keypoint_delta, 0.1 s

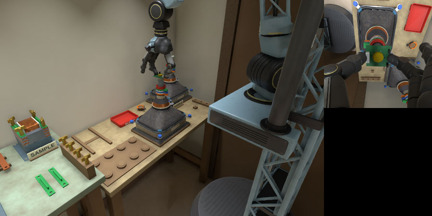R -10 328 964, -2 100 2, -76 -3 65, 43, tips 0 -36 175, 30 95 176, 0 30 176, -30 95 176. Camera 646, 0 48 88, 100 1 0

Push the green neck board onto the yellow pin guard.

R498497500491498510513500490t500530490i500500500m500458482r500501500
